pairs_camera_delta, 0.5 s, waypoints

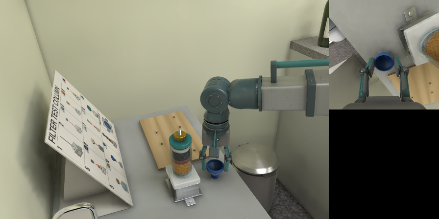R 144 158 800, 8 86 51, -98 -2 17, 48. Camera 600, -8 -86 -51

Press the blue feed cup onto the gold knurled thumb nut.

position x=-34 y=-129 z=-87 rotation rx=-2.4 ry=-26.1 rz=-15.5 grip=-10
